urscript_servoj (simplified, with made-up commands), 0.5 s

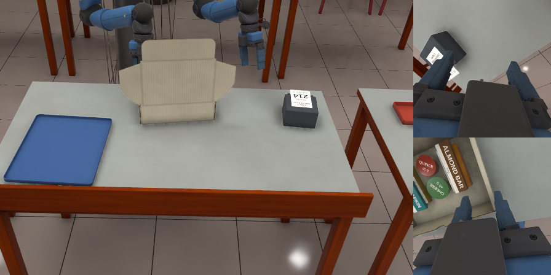R joints -25 -8 123 -14 -104 45, 404 -126 125, 27 -14 -95, -43 -90 1, 41. L joints 6 11 109 0 -101 -90, 552 262 171, 34 3 -94, -94 -10 -34, 94. Torso joints 715. Base. Camera 1842 -581 1045, -69 36 -63, 42 91 5
right: servoj([-0.4282, -0.1379, 2.1517, -0.2461, -1.8081, 0.7883])
right: rq_move(144)
left: servoj([0.1006, 0.1964, 1.9102, 0.0028, -1.7599, -1.5691])
left: rq_move(0)
set_torso([0.715])
set_base([0.000, 0.000, 0.0000])

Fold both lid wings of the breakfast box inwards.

right: servoj([-0.4249, -0.1356, 2.1473, -0.2448, -1.8060, 0.7859])
left: servoj([0.0991, 0.1995, 1.9038, 0.0019, -1.7578, -1.5681])
set_base([-0.064, 0.082, -0.2574])
